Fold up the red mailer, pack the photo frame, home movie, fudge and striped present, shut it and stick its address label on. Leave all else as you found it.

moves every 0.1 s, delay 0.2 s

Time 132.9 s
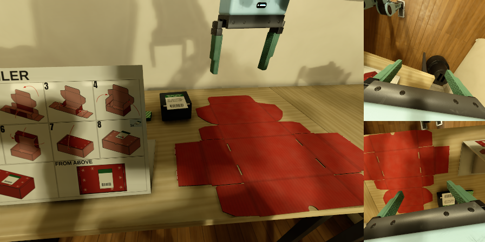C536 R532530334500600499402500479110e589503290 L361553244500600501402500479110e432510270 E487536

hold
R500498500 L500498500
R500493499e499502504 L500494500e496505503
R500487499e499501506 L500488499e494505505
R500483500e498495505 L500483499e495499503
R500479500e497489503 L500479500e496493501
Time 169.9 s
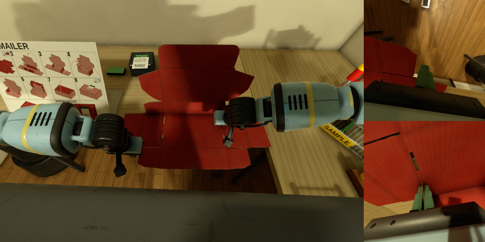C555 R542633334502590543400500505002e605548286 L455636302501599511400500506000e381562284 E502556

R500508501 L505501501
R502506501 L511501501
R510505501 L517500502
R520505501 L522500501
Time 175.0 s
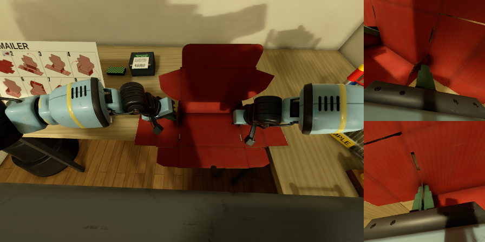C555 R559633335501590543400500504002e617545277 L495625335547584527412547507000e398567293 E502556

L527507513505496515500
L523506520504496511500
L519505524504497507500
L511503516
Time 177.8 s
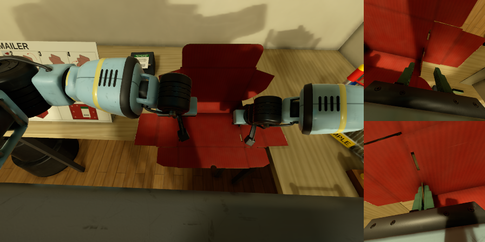C555 R559633335501590543400500504002e617546277 L498609328502590543400500503048e419552304 E502556

L502529515
L502528512500500500497
L501527507
L500525504500500500497
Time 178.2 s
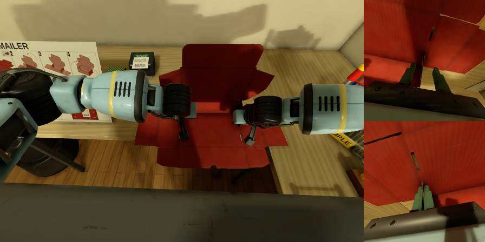C555 R559633334501590543400500504002e617545277 L498622334502590543400500503041e421558304 E502556

L500523502
L500519500500500500497
L501514500
L500511500499500500497
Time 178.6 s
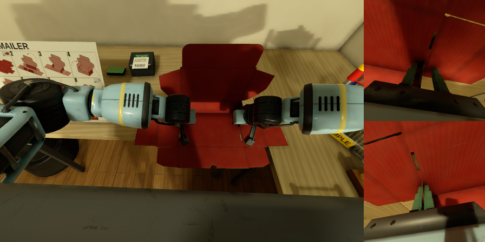C555 R559633335501590543400500504002e617545277 L499631335501591542400500503038e423564303 E502556

hold
L500511500499500501497
hold
L500511500499500500497
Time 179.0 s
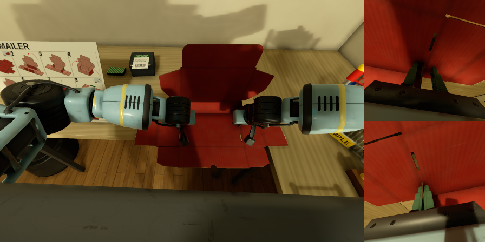C555 R559634335501590543400500504002e617546278 L499633335502590543400500503033e423565303 E502556

hold
L500511500498500500497
L499511500498500500497
L499511500498500500497
hold
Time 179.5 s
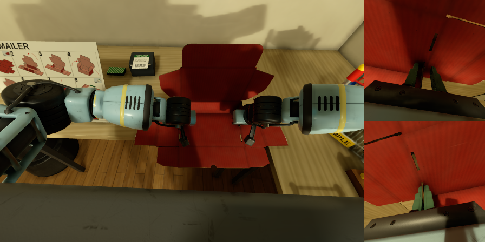C555 R559633335501590543400500504002e617546278 L499633335501590543400500503030e424565303 E502556

L499511500499500501497
hold
L499511500499500500497
hold
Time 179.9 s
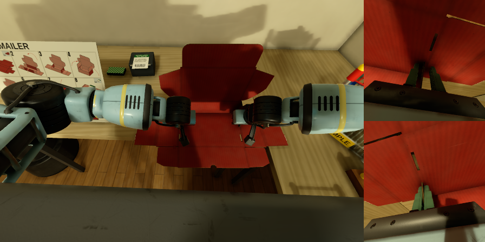C555 R559633335501590543400500504002e617546278 L499632335501590543400500503027e424565303 E502556

L499511500498500501497
hold
L499511500498500500497
hold
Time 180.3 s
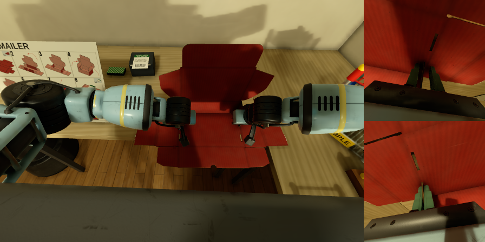C555 R559633335501590543400500504002e617546278 L499632335502590544400500503025e424565303 E502556

L498511500499500501497
L498511500499500501500
L498511500499500501497
hold
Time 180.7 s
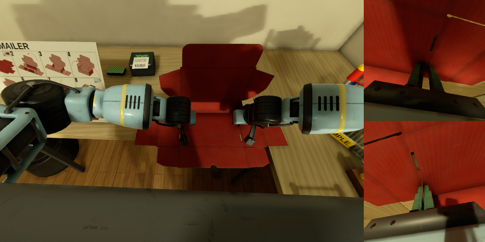C555 R559633335501590543400500504002e617546278 L499632335502590543400501503023e424565303 E502556

L498511500498500500497
hold
L498511500498500501497
hold
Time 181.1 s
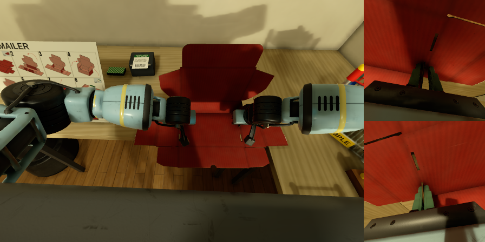C555 R559633335501590543400500504002e617546278 L499632335502590543400501503020e423565303 E502556

L498511500499500501497
hold
L498511500499500501497
hold
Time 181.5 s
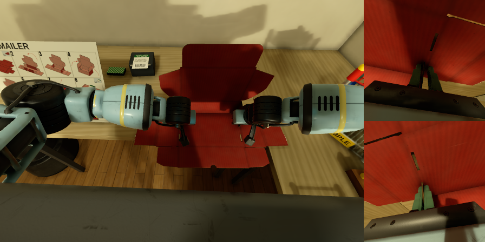C555 R559633335501590543400500504002e617546278 L499633336502590544400501503018e423565303 E502556

L498511499498500501497
hold
L498511499498500501497
hold
L498511499499500501497
hold
